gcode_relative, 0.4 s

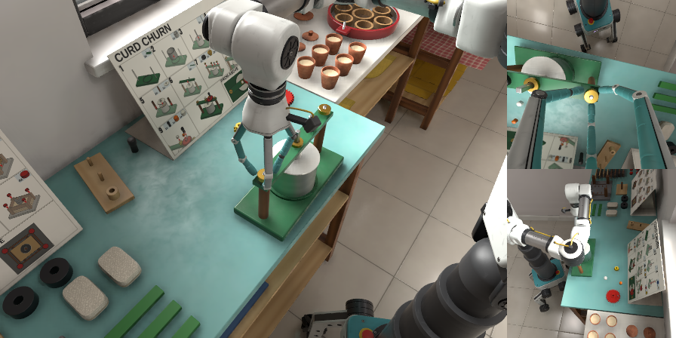R 415 -150 969, 0 0 -100, 74 67 0, 34, tips 0 -24 199, 20 12 199, -20 12 200. Base. Camera 370 333 1556, 9 -64 -76, -99 -14 0

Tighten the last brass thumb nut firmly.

G91 G1 X0.0 Y-0.4 Z0.0 A0.0 B0.2 C-16.2 S24.4
M100 (thumb) 0.0 4.0 0.0
M100 (index) -2.3 -1.1 0.0
M100 (middle) -0.4 -0.9 0.1
